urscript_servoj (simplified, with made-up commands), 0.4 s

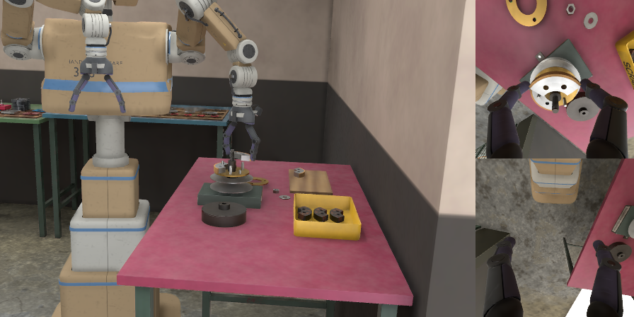R joints 127 -10 -98 98 -70 33 111, 284 8 280, 0 0 -100, 0 100 0, 126, tips 0 -74 146, 0 74 147. L joints 124 -2 130 125 41 8 19, 281 435 146, 0 0 -100, 73 69 -1, 83, tips 0 51 146, 0 -49 147. Torso joints 540. Base. Camera 1871 270 513, -97 10 -23, 9 100 3
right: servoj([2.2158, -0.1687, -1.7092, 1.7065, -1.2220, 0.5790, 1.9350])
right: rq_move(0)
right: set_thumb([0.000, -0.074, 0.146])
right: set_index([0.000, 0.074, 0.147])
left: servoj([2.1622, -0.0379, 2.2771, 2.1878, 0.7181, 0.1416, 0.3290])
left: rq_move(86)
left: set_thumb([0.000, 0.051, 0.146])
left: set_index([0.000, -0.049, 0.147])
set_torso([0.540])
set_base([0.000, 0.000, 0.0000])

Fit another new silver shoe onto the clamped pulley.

right: servoj([2.2153, -0.1677, -1.7095, 1.7071, -1.2219, 0.5788, 1.9348])
left: servoj([2.1574, -0.0337, 2.2805, 2.1837, 0.7173, 0.1350, 0.3281])
left: rq_move(117)
left: set_thumb([0.000, 0.042, 0.146])
left: set_index([0.000, -0.037, 0.147])
set_base([0.000, 0.000, -0.0002])
